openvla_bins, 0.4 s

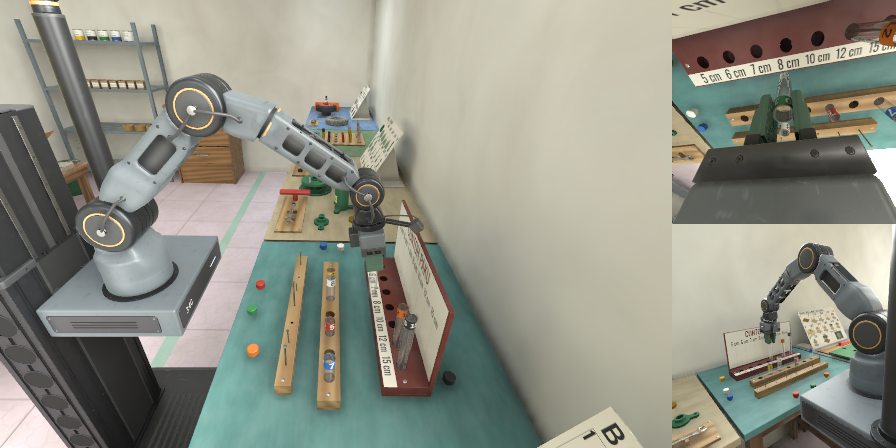R 89 89 741, 15 86 49, 1 50 -87, 21. Base. Camera 1388, 2 -87 -50

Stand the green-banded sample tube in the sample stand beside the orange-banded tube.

160 163 97 128 128 128 45 128 128 128
